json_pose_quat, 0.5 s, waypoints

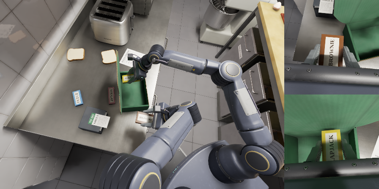R 694 -29 131, 28 47 -84, 86 -51 0, 46. L 451 50 165, 47 45 -76, 67 -74 -3, 54. Base. Camera 360 193 783, 29 -30 -91, -60 -80 7
{"right": {"position": [0.694, -0.029, 0.131], "rotation": [0.140, -0.833, -0.474, -0.248], "gripper": 0.046}, "left": {"position": [0.451, 0.050, 0.165], "rotation": [0.137, -0.876, -0.335, -0.319], "gripper": 0.054}, "base": [0.000, 0.000, 0.000]}

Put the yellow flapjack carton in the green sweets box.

{"right": {"position": [0.693, -0.028, 0.132], "rotation": [0.139, -0.833, -0.475, -0.248], "gripper": 0.044}, "left": {"position": [0.454, 0.036, 0.166], "rotation": [0.136, -0.866, -0.349, -0.333], "gripper": 0.052}}
